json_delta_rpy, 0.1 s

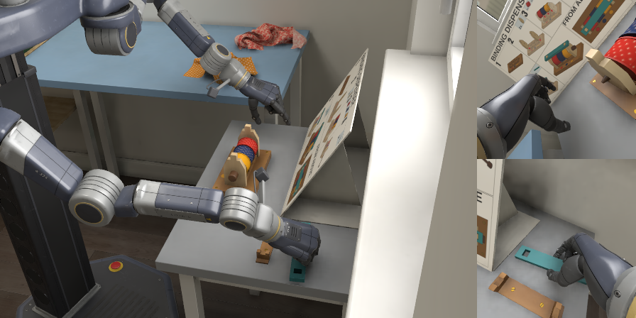R 650 98 14, -14 38 -92, 94 34 0, 16, tips 16 23 124, 16 65 125, 6 44 71, -10 40 62, -21 40 56. L 377 477 66, 21 22 -95, -97 -4 -22, 55, tips 15 1 124, 15 -95 126, 6 -43 74, -10 -41 66, -21 -39 60. Base. Camera 1034 -723 895, -45 69 -57, 86 51 -5

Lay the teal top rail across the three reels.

{"right": {"position": {"x": -1.7, "y": -1.5, "z": 9.8}, "grip": 0.02, "thumb": {"thumb_x": 0.0, "thumb_y": -1.3, "thumb_z": 0.4}, "index": {"index_x": -0.4, "index_y": 1.5, "index_z": 0.5}}}
